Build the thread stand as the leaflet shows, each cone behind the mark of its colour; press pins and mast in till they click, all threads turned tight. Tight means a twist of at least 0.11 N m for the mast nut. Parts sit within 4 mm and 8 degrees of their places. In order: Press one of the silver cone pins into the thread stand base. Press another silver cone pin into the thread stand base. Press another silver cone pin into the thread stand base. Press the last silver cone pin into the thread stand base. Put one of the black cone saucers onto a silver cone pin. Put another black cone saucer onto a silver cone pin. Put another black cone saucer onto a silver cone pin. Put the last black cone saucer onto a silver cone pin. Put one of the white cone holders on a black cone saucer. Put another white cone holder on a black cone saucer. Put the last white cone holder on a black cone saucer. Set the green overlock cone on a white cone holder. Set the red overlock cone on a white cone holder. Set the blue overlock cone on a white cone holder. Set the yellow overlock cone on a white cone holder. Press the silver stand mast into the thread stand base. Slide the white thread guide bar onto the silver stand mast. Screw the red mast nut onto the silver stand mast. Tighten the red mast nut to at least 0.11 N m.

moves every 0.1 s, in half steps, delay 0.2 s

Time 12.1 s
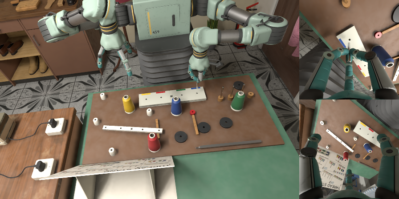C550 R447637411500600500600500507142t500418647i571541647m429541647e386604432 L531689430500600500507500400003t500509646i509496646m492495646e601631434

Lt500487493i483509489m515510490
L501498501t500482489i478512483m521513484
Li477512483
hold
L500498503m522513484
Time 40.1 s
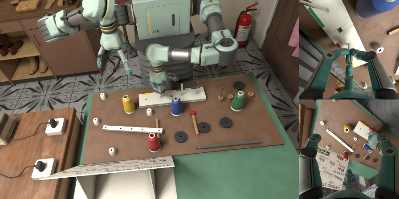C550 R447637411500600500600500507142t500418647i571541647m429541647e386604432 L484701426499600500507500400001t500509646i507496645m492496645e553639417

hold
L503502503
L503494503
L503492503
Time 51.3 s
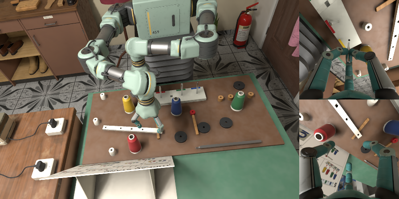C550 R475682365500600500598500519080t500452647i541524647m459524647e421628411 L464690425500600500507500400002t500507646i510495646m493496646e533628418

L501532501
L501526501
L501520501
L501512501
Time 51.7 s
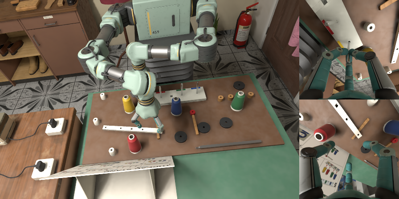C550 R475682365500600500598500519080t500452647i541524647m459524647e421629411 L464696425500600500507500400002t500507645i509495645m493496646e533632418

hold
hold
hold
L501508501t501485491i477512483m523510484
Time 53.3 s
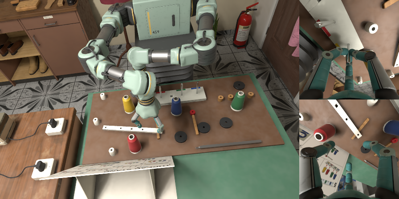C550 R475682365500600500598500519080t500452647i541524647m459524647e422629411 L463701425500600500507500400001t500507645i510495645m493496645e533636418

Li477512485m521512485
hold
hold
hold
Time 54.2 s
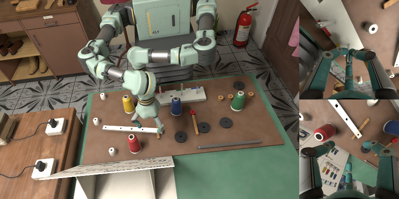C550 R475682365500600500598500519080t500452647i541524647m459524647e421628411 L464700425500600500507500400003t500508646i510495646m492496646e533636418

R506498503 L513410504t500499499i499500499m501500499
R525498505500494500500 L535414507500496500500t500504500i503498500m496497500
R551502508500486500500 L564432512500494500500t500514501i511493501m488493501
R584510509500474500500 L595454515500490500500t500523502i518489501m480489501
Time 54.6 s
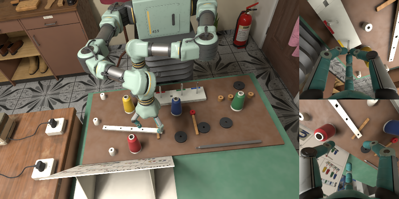C550 R475681365500600500598500519080t500452647i541524647m459524647e421628411 L464689425500600500507500400007t500510645i512494645m491495645e534630418

R605518508499468501500e596518491 L619466516500488500500t500527501i523486501m476486501
R613536510499464501500 L632480520501488499500t500524500i521487500m478487500
R609554512499464501500 L636486522501488499500i513492500
R588570511500464500500 L636490522501488499500
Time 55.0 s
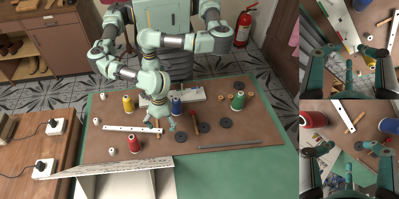C550 R489684366500600500594500533080t500452647i541524647m459524647e431628410 L480681427499600500512500401056t500537647i532482647m469482647e547624417

R567582507499466499500 L633494522500488500500
R540582505499476499500 L633500522500488500500t500501500
R521566504499486499500 L632502520501488499500
R506536503 L632504520501488499500i501500500
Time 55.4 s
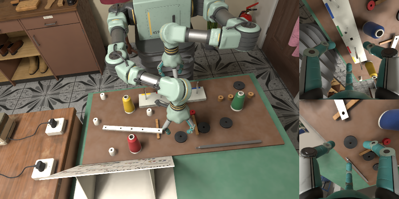C550 R504696367500600500585500552080t500452647i541524647m459524647e446635410 L503680430499600500519500402079t500547646i541476647m459476646e570624420

L632508520501488499500
R497498503 L633510522501486499500
L633512522500488497500
L630514522500488497500
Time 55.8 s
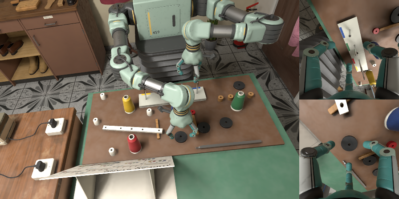C550 R505703367500600500583500555080t500452647i541524647m459524647e449641410 L526681433499600500526500404079t500548646i541476647m459476646e593626429

R497496503 L629516520499488499500
L629520520500488500500
L629524520500488500500
L629530520501488499500
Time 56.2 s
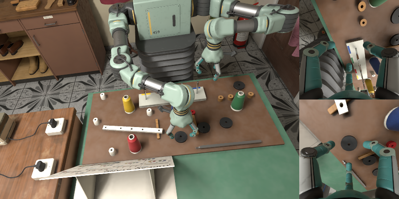C550 R506703367500600500583500555080t500452647i541524647m459524647e449641410 L549684436499600500534500406080t500548646i541476647m459476646e615627447

L626534520500488497500
L623542517500488497500
L615550518499490499500
L595554515
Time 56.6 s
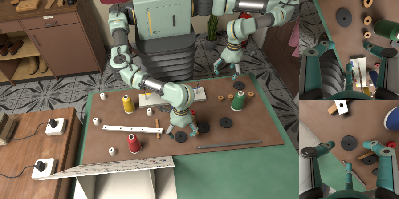C550 R506703367500600500583500555080t500452647i541524647m459524647e449641410 L572690438499600500540500408080t500548646i541476647m459476646e631631471

L569554512
L540546508
L520536506
hold
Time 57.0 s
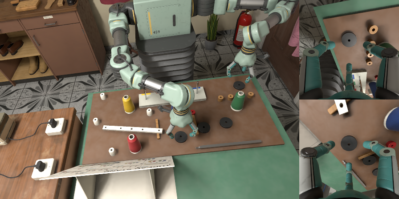C550 R506703367500600500583500555080t500452647i541524647m459524647e449641410 L588699441499600500543500410080t500548646i541476647m459476646e637634489

L499504501501498499500
hold
hold
hold
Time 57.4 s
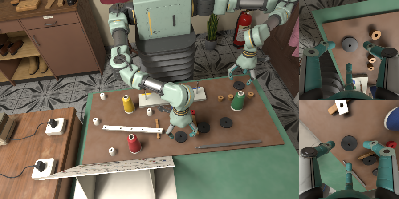C550 R505703367500600500583500555080t500452647i541524647m459524647e449641410 L589703441500600500544500410080t500548646i541476647m459476646e637635492

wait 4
R494498503 L496498501
R493498501 L493498501
hold
L496496501
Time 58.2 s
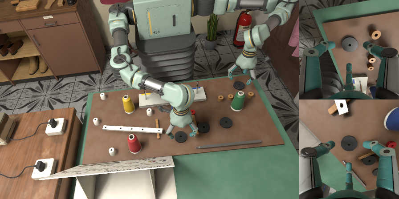C550 R505703367500600500583500555080t500452647i541524647m459524647e449641410 L589703441500600501544500410080t500548646i541476647m459476646e637635491

R497496503
hold
R497498503t500503500i498499500m502499500
R499516504t500505500i496497500m504498500
R500538503t500505500m504498500
R500556503t500501500i499499500m502499500
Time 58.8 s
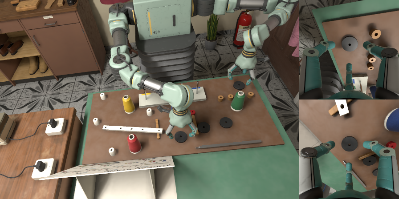C550 R505703367500600500583500555079t500452647i541524647m459524647e448641410 L589703441500600501544500410080t500548646i541476647m459476646e637635490

R500560503t500505499i494497499m506496499
R497550503t500501500i498499500m501499500
R499536504t500505499i494497499m505497499
R497518503t500500501i501501500m499501500
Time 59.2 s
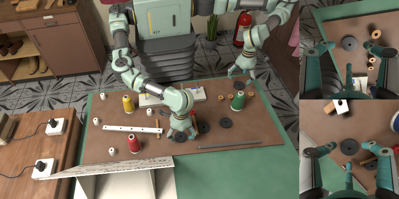C550 R505711367500600500583500555070t500457646i537521646m463521647e450646411 L589703441500600501544500410080t500548646i541476647m459476646e637635490

hold
Rt500498500
R497504503t500498500i503502501m498502501
Rt500497500
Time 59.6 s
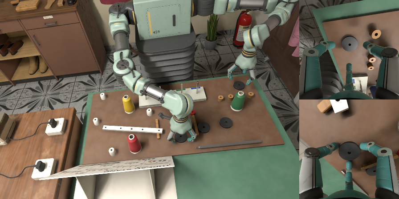C550 R505715367500600500583500555063t500460646i534520646m465520646e450649411 L589703441500600500544500410080t500548646i541476647m459476646e637635490

Rm497502501
Ri503502501
Rt500501500i500500501m500500501
R499502504t500504500i497498501m503498501
R499498504
Rt500505500i496498500m504498500
Rt500504500i495498500m505498500
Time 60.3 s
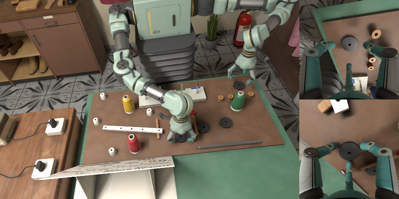C550 R505715367500600500583500555064t500460646i534520646m466520646e450649411 L589703441500600501544500410080t500548646i541476647m459476646e637635490

Rt500505500i495498500m505498500
Rt500504500i495498500
Rt500504500i495497500m505498500
Rt500499500i498499500m505498500
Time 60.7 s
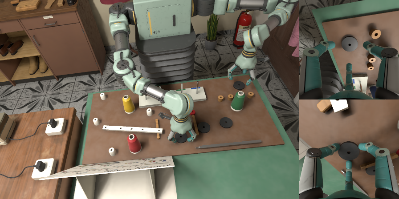C550 R506715367500600500583500555056t500465646i531518647m467518647e450648411 L589703441500600501544501410080t500548646i541476647m459476646e637635490

Rt500502500i496497499m505498499
R496498501t500506498i492495497m509495497
R494482503500496500500t500510497i488493496m512493496
R493458507500490500500
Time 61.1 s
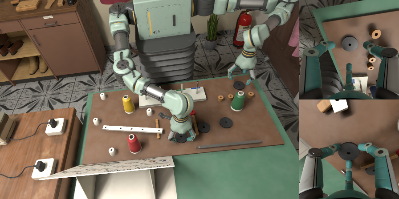C550 R506715367500600500583500555053t500467647i529517647m469518647e450648411 L589703441500600501544500410080t500548646i541476647m459476646e637635490

R487424521500476500500
R478402540500464500500
R464394562500454500500
R452402580500448500500
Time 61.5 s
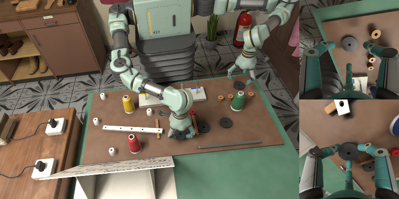C550 R504708369500600500579500562051t500468646i528517646m470517646e448645410 L589703441500600501544501410080t500548646i541476647m459476646e637635490

R444414594500448500500
R439426602501448501500
R437436609503448500500
R437444612503446500500e415470515
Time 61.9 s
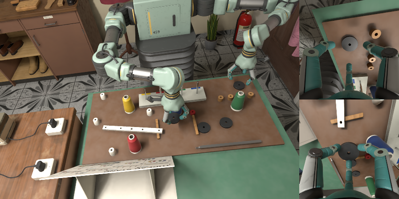C550 R497692382500600499557501582051t500468646i528517646m470517646e433634409 L589703441500600501544500410080t500548646i541476647m459476646e637635491

R436452614503446500500
R434458615501448501500
R432466618501448501500
R433472619503448500500
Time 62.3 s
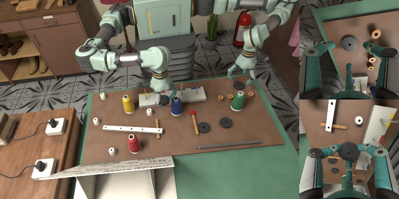C550 R486683400500600499529501596051t500468646i528517646m470517646e418627412 L589703441500600501544501410080t500548646i541476647m459476646e637635491

R434484615503454500500
R437496609503464500500
R451508584503478500500
R466516557
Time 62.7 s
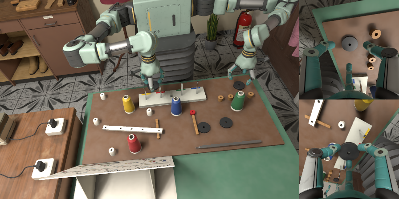C550 R475679420500600499501501600051t500468646i528517646m470517646e407624416 L589703441500600501544500410080t500548646i541476647m459476646e637635491

R483516528i490492497m510493497
hold
hold
hold
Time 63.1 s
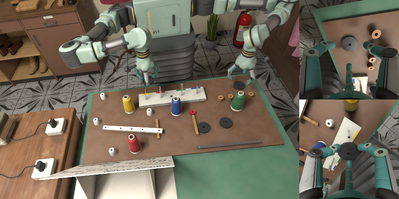C550 R470681429500600500494500600050t500468646i528516646m470517646e401626418 L589703441500600501544500410080t500548646i541476647m459476646e637635491

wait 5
R484502493i490493496m509492497 L500520500499500501500t500498500i498501500m501501500
R472506483 L500542500t500495500i496502500m504503500
R463508478 L501560501i496502500
R467508479 L499558501499500499500t500496500i496502500m504502500e497512486
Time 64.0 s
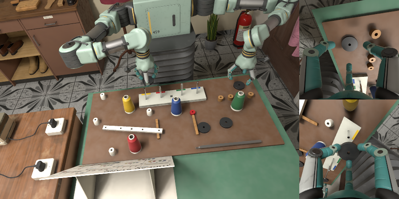C550 R470682429500600501494499600050t500467646i529516647m470517646e401626418 L589703441500600500544500410079t500547646i541476647m459476646e637635491

R477512486 L499544501t500497500i496502499m504502500
R489516494 L499530501t500499500i498501500m502501500
R494520500 L499514501t500497500i496502500m504502500
R497522503 Lt500500501i500500501m500500501
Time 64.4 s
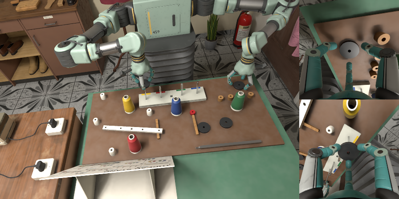C550 R464683426500600501494499600050t500467646i528516646m470516646e394627421 L589714440500600500544500410069t500542646i537479646m463479646e637638489

R497522503 Lm500499500
R499520501 Lt500501500i501499500
R499518501
R500516503
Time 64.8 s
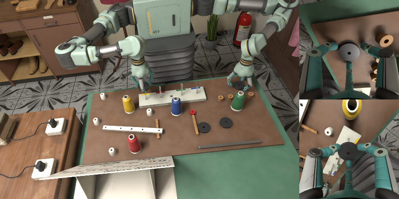C550 R464687425500600501494499600050t500467646i528516646m470516646e394630421 L589715440500600500544500410066t500541647i535480647m464480647e637638489

R500512503 Lm499500500
hold
R499500501
Lm499500501
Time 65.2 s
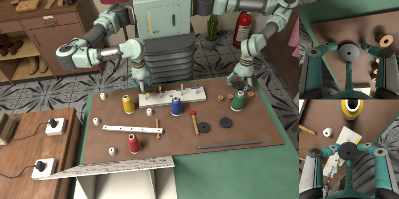C550 R464691425500600501494499600050t500467646i528516646m470516646e394632421 L589715440500600500544500410067t500541647i536479646m465479646e637638489

hold
R499500501 Lt500496500i497502501m503502501
R499520501 Lt500495500i496502500m504503500
R499544501 L500498503t500495500m504503500
R499564501 Lt500495500i495502500m505503500
R497572500i492493497m510494497 L499500501t500495500i496502500m505503500
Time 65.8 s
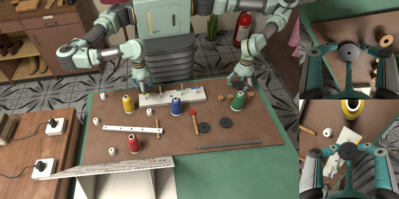C550 R464692425500600500494500600050t500467646i528516646m470516646e394632421 L589715440500600500544500410064t500538647i535480647m465480647e637638489

R497568500 Lt500495500i496503500
R499560501497500500500 Lt500495500i496503500m505503500
R499546501 Lt500495500i496503500
R500534503t500507498i493495498m507495498 Lt500499500i499500500m505503500
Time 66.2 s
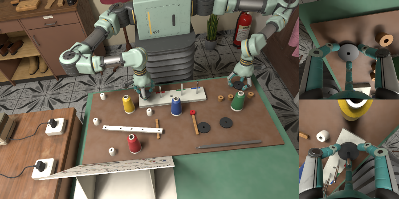C550 R464703425500600501494499600051t500467646i528516646m470516646e394640422 L589715440500600500544500410054t500532647i531482647m467481647e637638489

Rt500503499i498498499m502498499 Lt500497499i496502499m505503499
R499502501t500499500i501500500m499500500 L500498503t500494498i491505497m510506497
R500478500t500498500i502501500m498501500 L494484503500502500500t500491497i488507496m513508496
R500454500t500497500i503502500m497502500 L483464500500506500500m513508496
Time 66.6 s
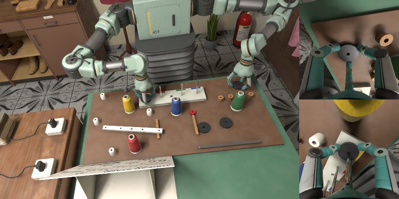C550 R464710425500600500494500600051t500467646i529516646m470516646e394645422 L588715440499600500544500410052t500530647i529483647m468481647e637638489

R499420501500498500500t500496500i503502500m496502500 L453440496500512500500
R494394500t500492500i507505500m494504500 L425426491499516499500m512507496
R480376494500494500500 L400422488499520499500
R462376485501490499500t500505500i496498500m505499500 L390424487500522500500
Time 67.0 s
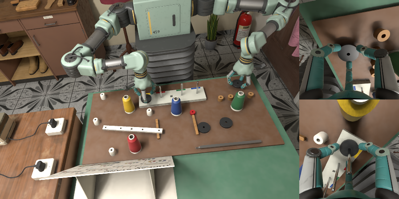C550 R464705425500600500494500600058t500463646i532518646m466518646e394641422 L586711440499600500541500409049t500529647i528484646m469482647e636637488

R433398471501488499500t500505500i496498500m505498500 L381428487501522499500
R408428460501486499500t500505500i496498500 L381430487501522499500
R388464448500486500500t500504500i496498500m504498500 L378432487500522500500
R378494444500486500500t500502500i497498500m502499500 L378434487500522500500e416462375
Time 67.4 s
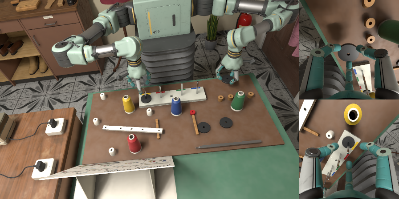C550 R459684423500600500489500599060t500463646i533519647m467519647e389627425 L569698438500600499530499405049t500530647i528485646m469482647e631634471

R377516443499488501500t500505499i493496498m507496498 L375438487501522501500e403456379
R378530444499488501500t500501500i499499500m502499500 L375442487500522500500e395456385
R379542446499486501500t500505499i495497499m505497499 L378452487501520501500
R382548449499486501500t500499501i502501501m499500501 L385462488500516500500i489504496
